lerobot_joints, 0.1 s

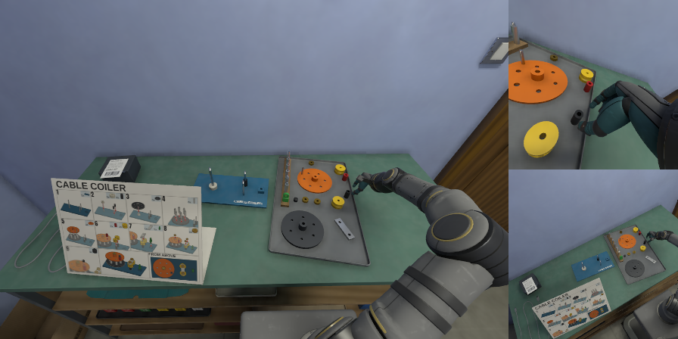R joints 63 49 40 85 -8 21 -4, 572 -244 64, 14 31 -94, 91 -42 0, 19, tips 13 17 104, 13 61 105, 5 37 62. Torso joints 516. Base. Camera 23 156 675, 74 -1 -67, -2 -100 0
{"j1.pos": 62.9, "j2.pos": 48.7, "j3.pos": 40.3, "j4.pos": 84.8, "j5.pos": -8.4, "j6.pos": 21.0, "j7.pos": -3.8, "grip.pos": 23, "thumb_x.pos": 13.0, "thumb_y.pos": 17.5, "thumb_z.pos": 104.4, "index_x.pos": 12.8, "index_y.pos": 61.0, "index_z.pos": 104.9, "middle_x.pos": 5.3, "middle_y.pos": 36.7, "middle_z.pos": 62.3, "t1.pos": 516.4, "forward.pos": 0.0, "left.pos": 0.0, "turn_left.pos": 0.0}

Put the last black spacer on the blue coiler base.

{"j1.pos": 60.0, "j2.pos": 50.8, "j3.pos": 38.5, "j4.pos": 84.1, "j5.pos": -9.1, "j6.pos": 18.6, "j7.pos": -2.8, "grip.pos": 23, "thumb_x.pos": 13.3, "thumb_y.pos": 18.0, "thumb_z.pos": 104.4, "index_x.pos": 12.8, "index_y.pos": 60.5, "index_z.pos": 104.9, "middle_x.pos": 5.3, "middle_y.pos": 36.9, "middle_z.pos": 61.8, "t1.pos": 516.4, "forward.pos": 0.2, "left.pos": 0.1, "turn_left.pos": 0.0}
